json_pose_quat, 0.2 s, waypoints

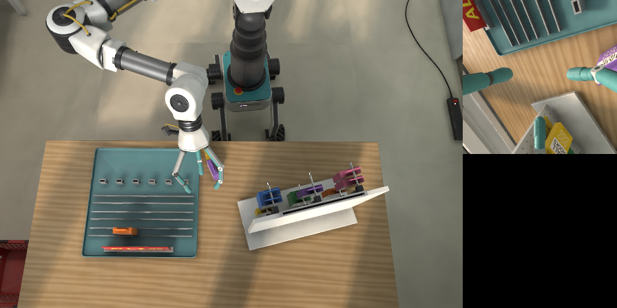R 663 -228 153, 54 3 -84, -46 84 -27, 74, tips 0 -44 199, 37 22 199, -38 22 200. Base. Camera 890 -166 1139, -30 3 -95, 10 100 0
{"arm": {"position": [0.663, -0.228, 0.153], "rotation": [0.276, -0.272, 0.920, -0.063], "gripper": 0.074, "thumb": [0.000, -0.044, 0.199], "index": [0.037, 0.022, 0.199], "middle": [-0.038, 0.022, 0.200]}, "base": [0.000, 0.000, 0.000]}

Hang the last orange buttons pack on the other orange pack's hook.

{"arm": {"position": [0.674, -0.308, 0.152], "rotation": [0.277, -0.253, 0.924, -0.074]}}
